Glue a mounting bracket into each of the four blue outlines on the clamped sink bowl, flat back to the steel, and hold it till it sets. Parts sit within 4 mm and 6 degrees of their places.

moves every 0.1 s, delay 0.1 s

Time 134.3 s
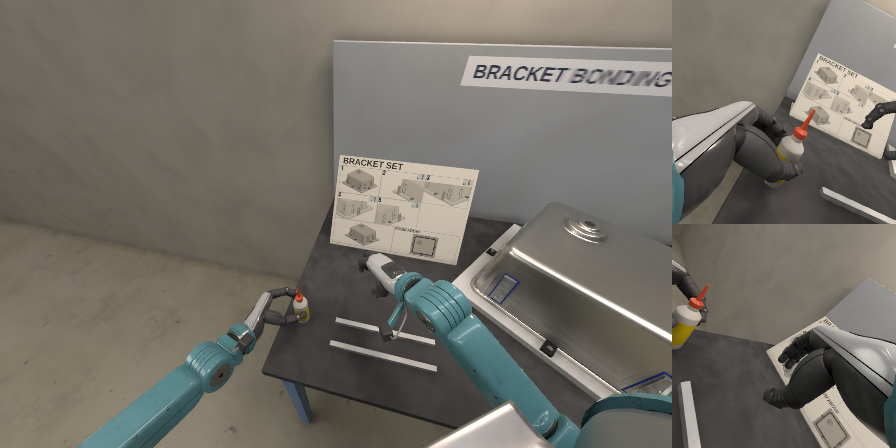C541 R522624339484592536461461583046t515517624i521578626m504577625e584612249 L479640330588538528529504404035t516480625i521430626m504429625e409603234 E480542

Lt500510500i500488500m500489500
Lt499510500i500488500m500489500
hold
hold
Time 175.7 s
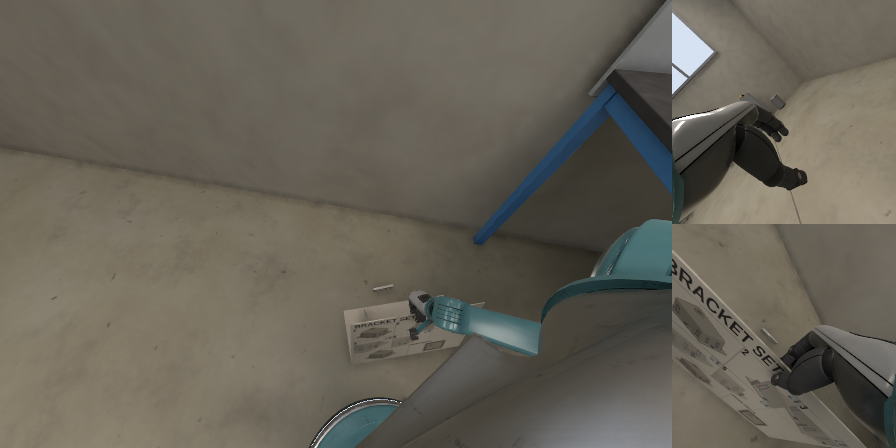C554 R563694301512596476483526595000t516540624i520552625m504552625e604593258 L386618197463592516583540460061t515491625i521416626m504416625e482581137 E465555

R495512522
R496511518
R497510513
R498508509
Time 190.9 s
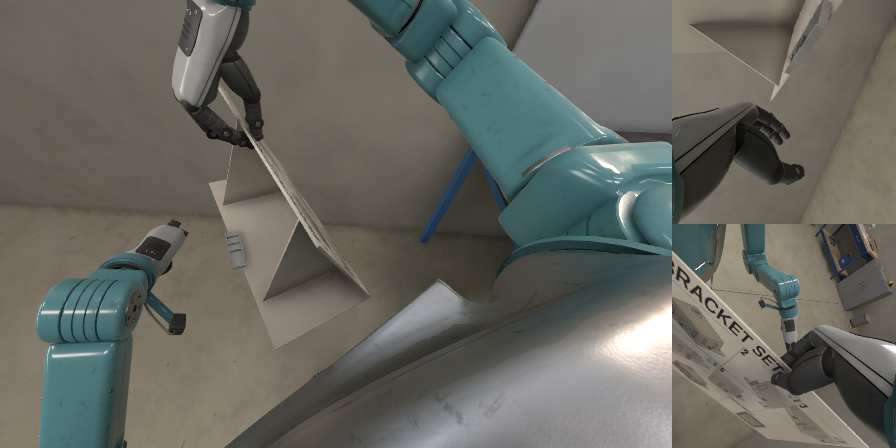C554 R473549323520596522417528451000t516540624i521552625m505553625e540534341 L417607308446580525477514404046t515484625i521423625m504423625e427606213 E465555

B531510444
B534511439
B537512435
B539512431
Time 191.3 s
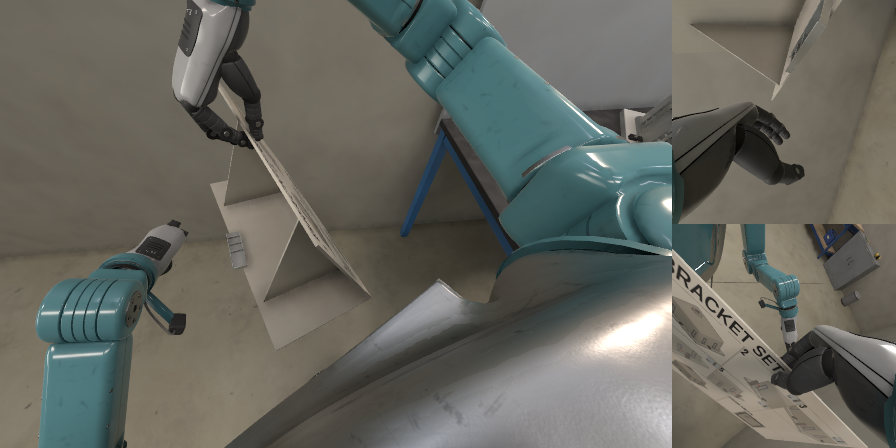C554 R473549323520596522417528451000t516540624i521552625m505553625e540534341 L417607308446580525477514404046t515484625i521423625m504423625e427606213 E465555

B540513428
L501500500 B542513425
B544513422
B545514420
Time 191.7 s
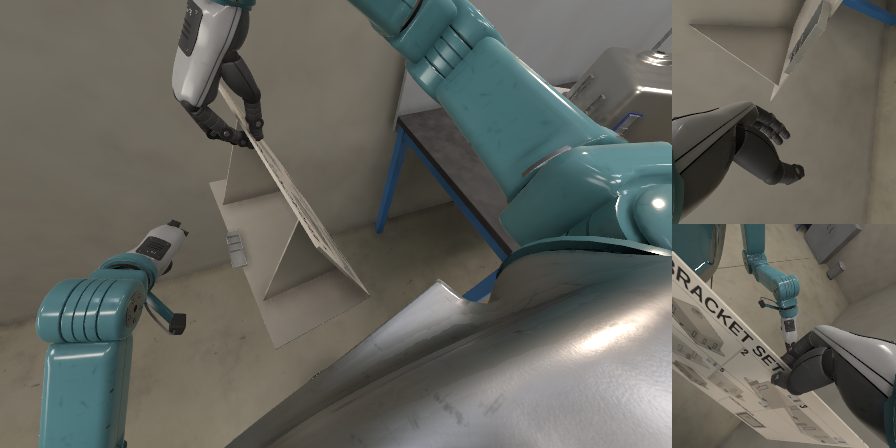C554 R473549323520596522417528451000t516540624i521552625m505553625e540534341 L418607308446580525477514404046t515484625i521423625m504423625e427606213 E465555

B545514419
B546514418
B547514417
B547514417
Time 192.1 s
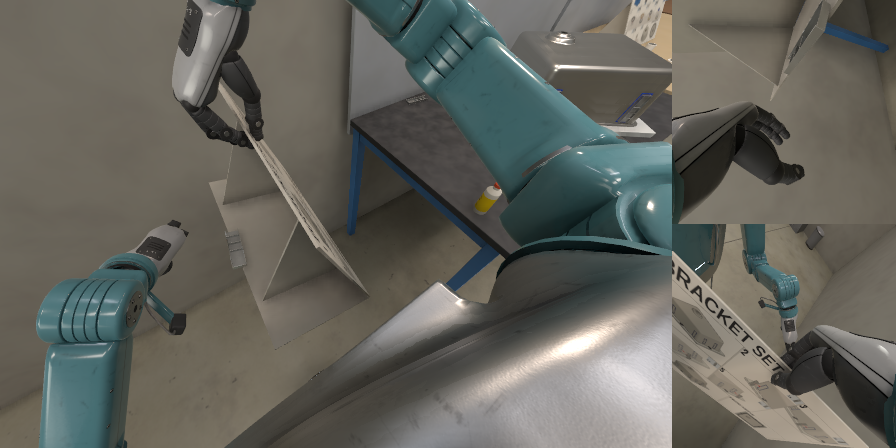C554 R473549323520596522417528451000t516540624i521552625m505553625e540534341 L418607308446580525477514404046t515484625i521423625m504423625e427606213 E465555

B546514418
B546514418
B545514419
B544514421
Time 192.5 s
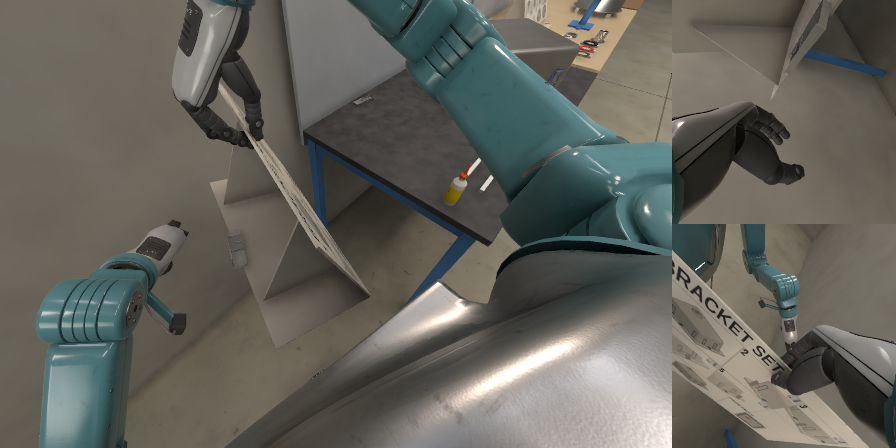C554 R473549322520596522417528451000t516540624i521552625m505553625e540534341 L418607308446581525477514404046t515484625i521423625m504423625e427606212 E465555

B543513424
B541513427
B539513430
B537512433
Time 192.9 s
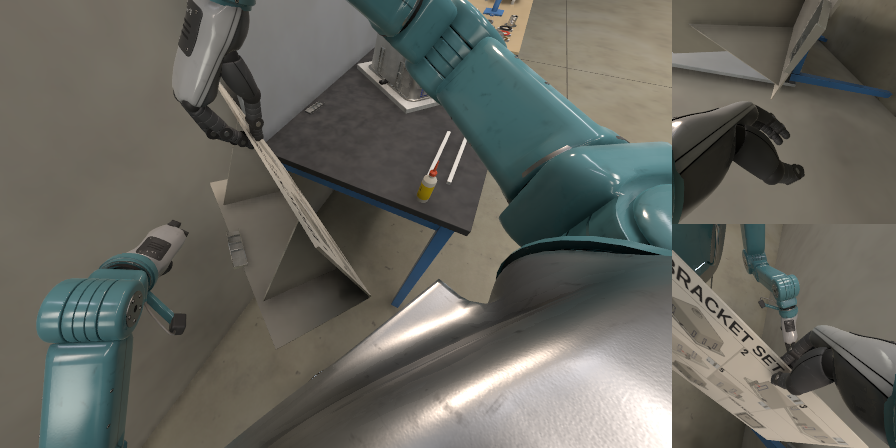C554 R473549322520596522417528451000t516540624i521552625m505553625e540534341 L418607308446581525477514404046t515484625i521423625m504423625e427606212 E465555

B536511437
B533511441
B530510446
B527509451
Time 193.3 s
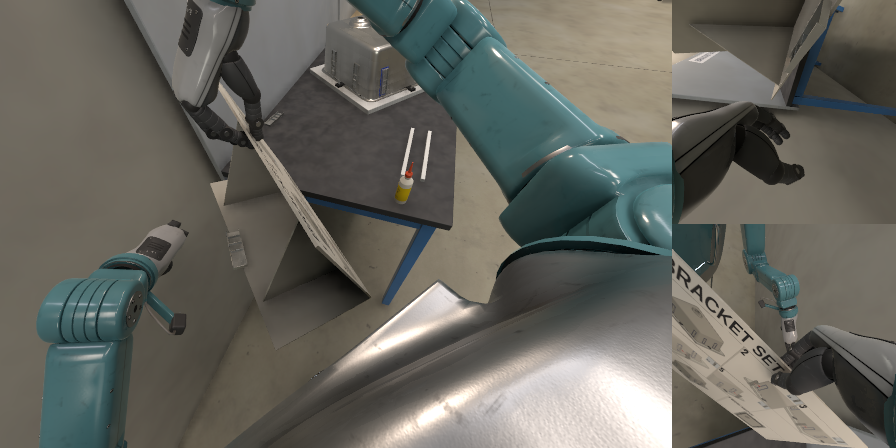C554 R473549322520596521417528451000t516540624i521552625m505553625e540533341 L418607308446581525477514404046t515484625i521423625m504423625e427606212 E465555

B524508456
B521508462
B518507468
B515505474
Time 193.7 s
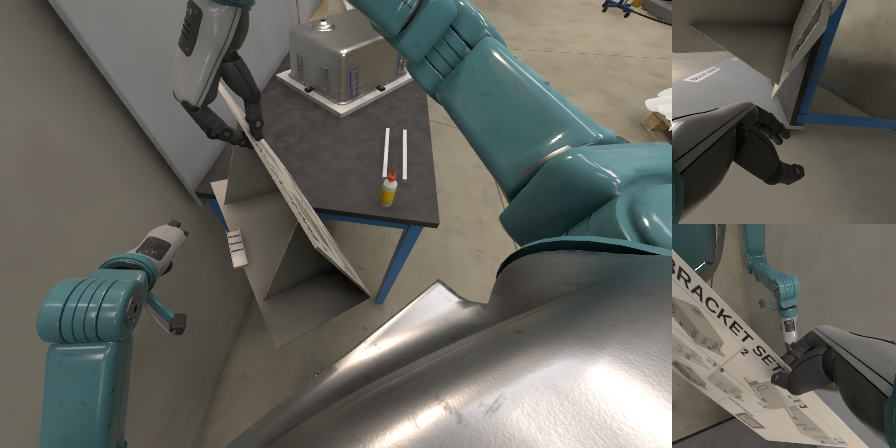C554 R473549322520596521417528451000t516540624i521552625m505553625e540533341 L418607308446581525477514404046t515484625i521423625m504423625e427606212 E465555

B511504479
B508503485
B505502492
B503500497
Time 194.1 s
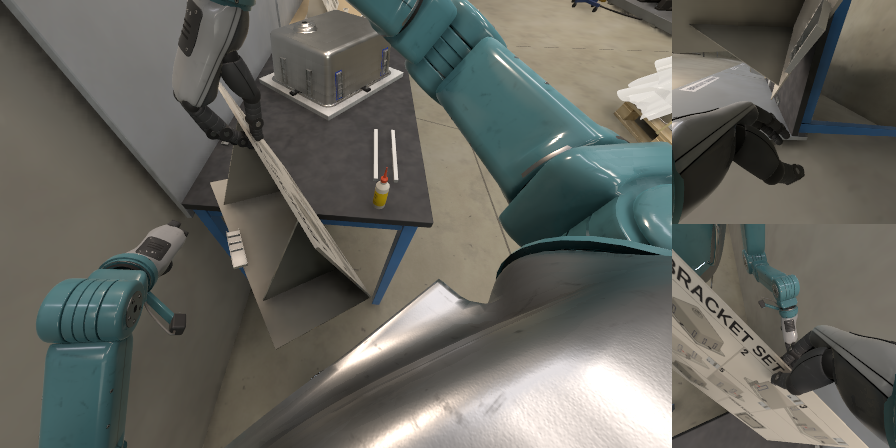C554 R473549322520596521417528451000t516540624i521552625m505553625e540533341 L418607308446581525476514404046t515484625i521423625m504423625e427606212 E465555

B509500494
B520499486
B532498478
B543498471
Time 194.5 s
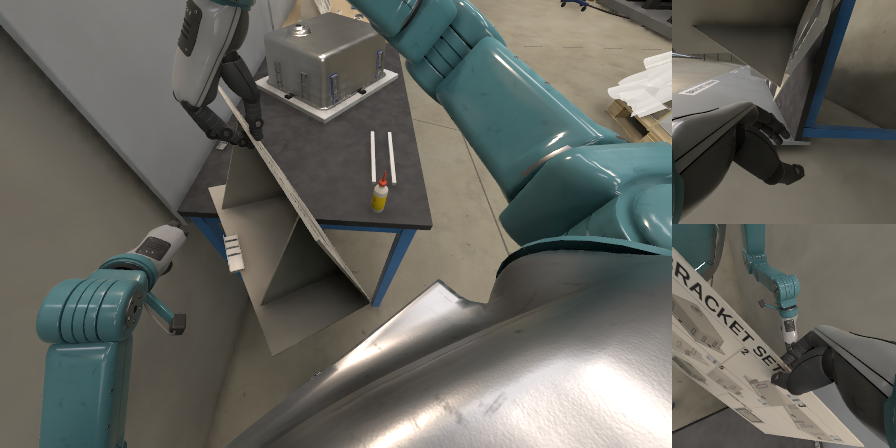C554 R473549323520596522418528451000t516540624i521552625m505553625e540534342 L418607308446580525476515404046t515484625i521423625m504423625e427606213 E465555

B551497465
B557496460
B561495457
B564495456
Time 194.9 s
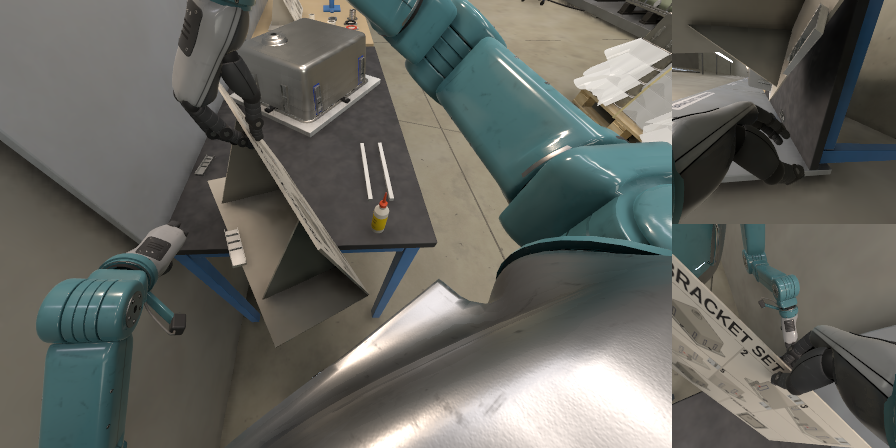C554 R473549323520596522417528451000t516540624i521552625m505553625e540533341 L418607308446580525476514404046t515484625i521423625m504423625e427606212 E465555

B563496457
B560496459
B555496462
B548497466
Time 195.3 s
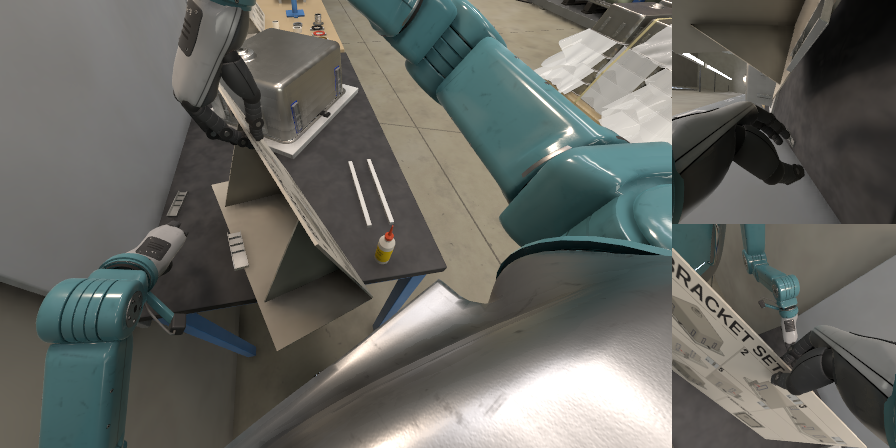C554 R473549322520596521418528451000t516540624i521552625m505553625e540533339 L418607308446581525477514404046t515484625i521423625m504423625e429606208 E465555

B539498472
B528498480
Rt504524489i498482491m499493497 B517499488
hold
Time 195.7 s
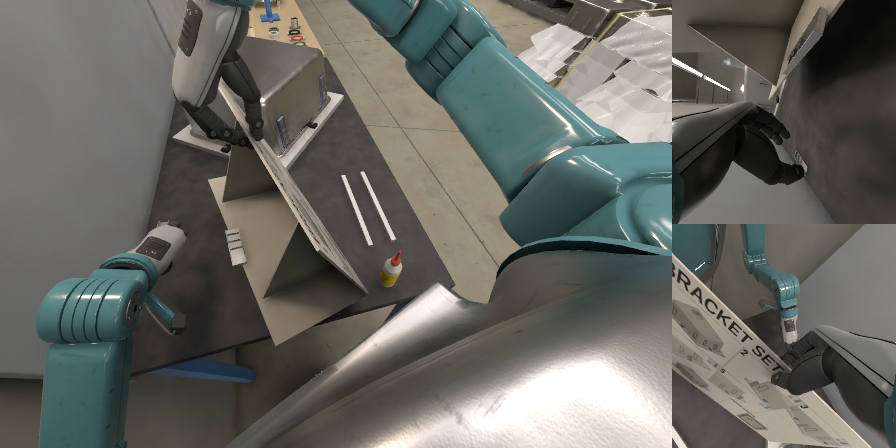C554 R473549322520596521417528451000t516540624i521552625m505553625e540533341 L418607308446581525477514404046t515484625i521423625m504423625e427606212 E465555

hold
hold
hold
hold
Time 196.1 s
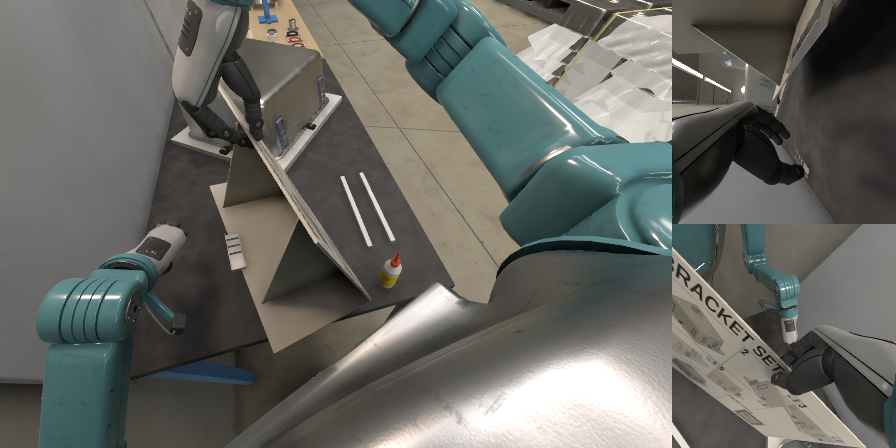C554 R473549322520596522417528451000t516540624i521552625m503553625e540533341 L418607308446580525476514404046t515484625i521423625m504423625e427606212 E465555

hold
hold
R500500499500499500500
R501502498500497500500
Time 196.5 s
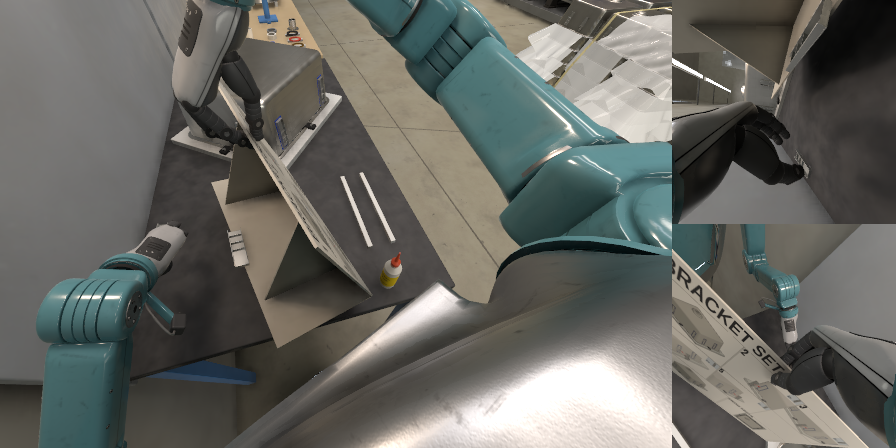C554 R473549322520596522418528450000t516540624i521552625m503553625e540534341 L418607308446581525476514404046t515484625i521423625m504423625e427606212 E465555

R501504496500495500500
R501506495499494500500
R500509494499494501500
R500512493499493501500
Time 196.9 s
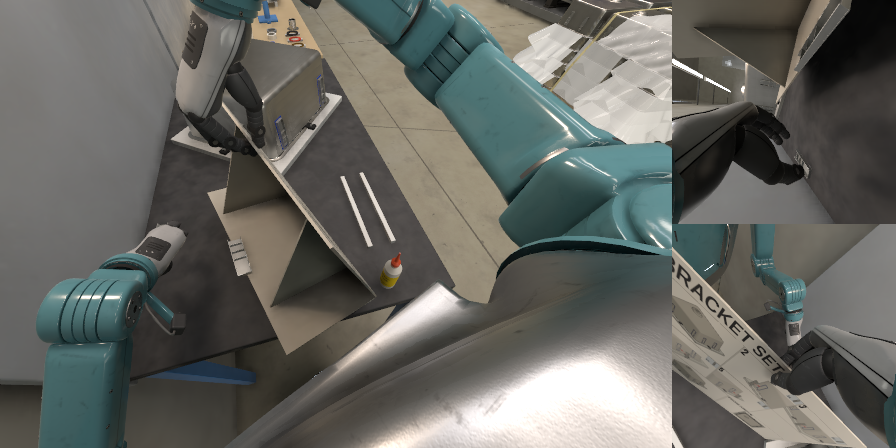C554 R473552320517596522422527444000t516540624i521552625m503553625e540536341 L418607308446581525476514404046t515484625i521423625m504423625e427606212 E465555

R499515492500494500500
R497518491500495500500
R493521490
R490521490499499500500t503524489m501492496
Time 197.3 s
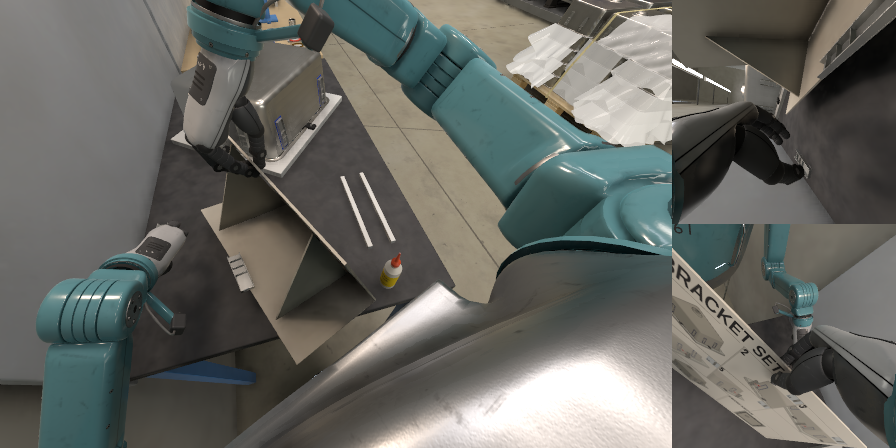C554 R471560317515596523426527438000t516540624i521552625m503553625e539541341 L418607308446581525476514404046t515484625i521423625m504423625e427606212 E465555

R486517488
R483514485
R484510486
R487509489
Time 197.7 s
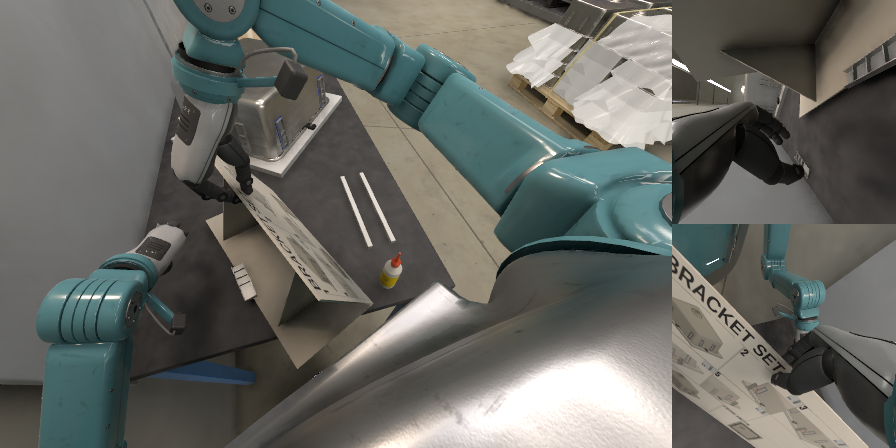C554 R465567311515596523426527438000t516540624i521552625m503553625e533544340 L418607308446581525476514404046t515484625i521423625m504423625e427606212 E465555

R491506493
R494504496
R497502498
hold
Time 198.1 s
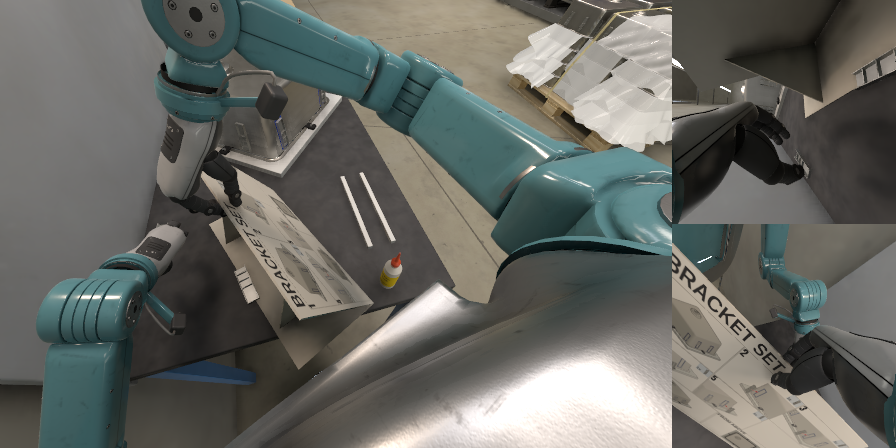C554 R462569309515596523426527438000t516540624i521552625m503553625e530545339 L418607308446581525476514404046t515484625i521423625m504423625e427606212 E465555

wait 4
R500500499
hold
hold
hold
L507502498498505497500
L515505496495511494500
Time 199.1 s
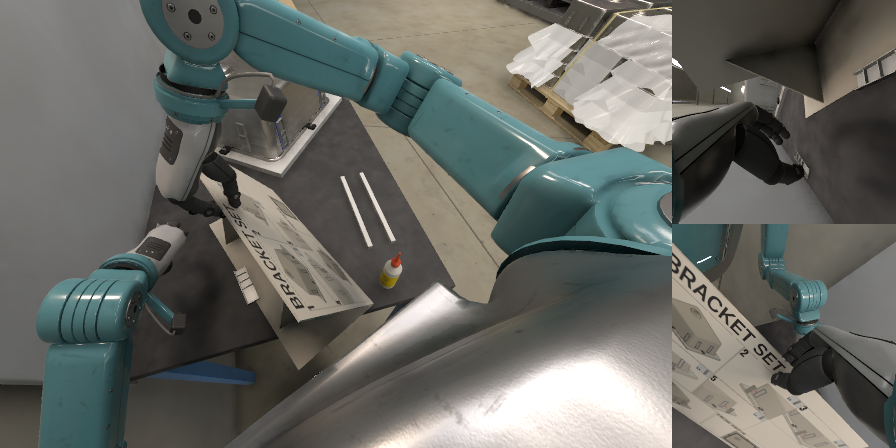C554 R462569309515596523426526438000t516540624i521552625m503553625e530545339 L419607308448582526474514404046t515484625i521423625m504423625e426606212 E465555

L521506493493516492500
L526507492491520489500
L529508492489521488500
L530508493488521488500
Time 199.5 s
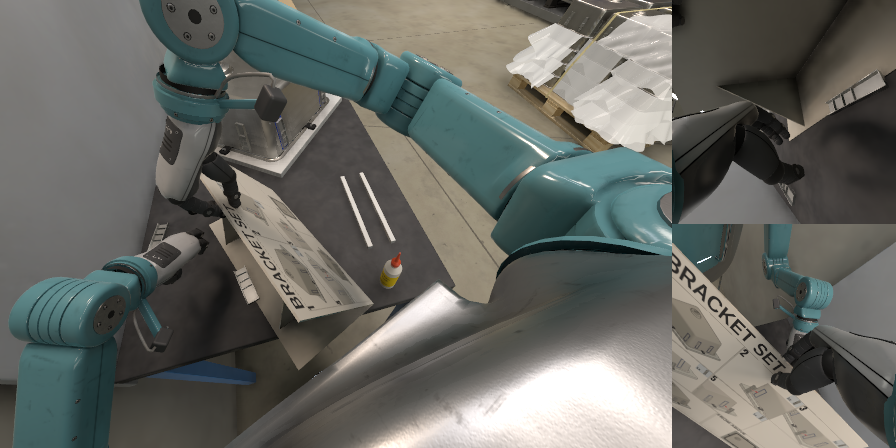C554 R462569309515596523426526438000t516540624i521552625m503553625e530545339 L430611305468591526450507413046t515484625i521423625m504423625e422604213 E465555

L530508494487521488500
Rt502523490m501491495 L530509494486521488500
L529510495486521489500
L528511497486520490500
